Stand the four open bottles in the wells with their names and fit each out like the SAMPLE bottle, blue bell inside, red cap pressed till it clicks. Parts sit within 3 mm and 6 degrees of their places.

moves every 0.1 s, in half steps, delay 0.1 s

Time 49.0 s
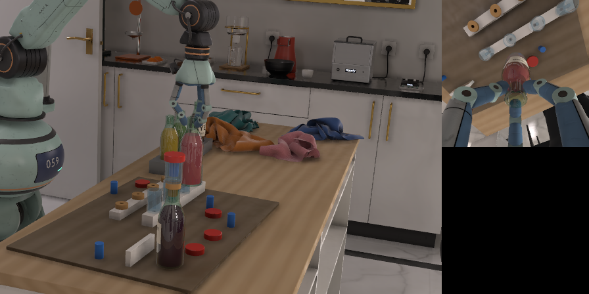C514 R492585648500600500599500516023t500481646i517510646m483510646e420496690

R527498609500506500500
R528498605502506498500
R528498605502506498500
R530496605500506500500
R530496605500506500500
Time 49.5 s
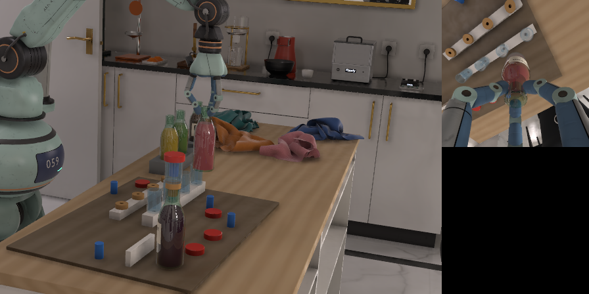C514 R500585678500600500599500510023t500481646i517510646m483510646e421492703

R532498607502508500500
R530500607502508500500
R530502607500506498500
R528506607500506498500
R526508606502506498500i476484484m523487485
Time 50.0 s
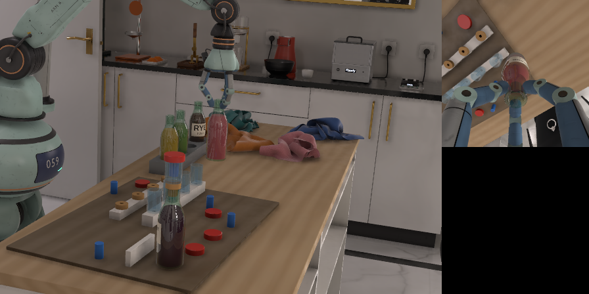C514 R508585707500600499600500504023t500481646i517510646m483510646e426494715

R523510608502506500500
R519508607500506500500
R511508608500506498500
R505508611500506498500
R497508609502506500500
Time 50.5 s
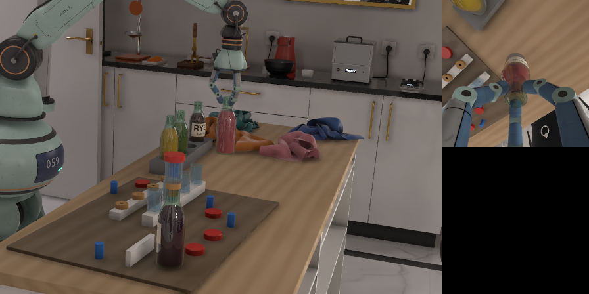C514 R514588736500600499600500498023t500481646i517510646m483510646e431499727

R489510608502506500500
R477508606500506498500
R463508603500506498500
R448508598502508500500
R439508591502508500500
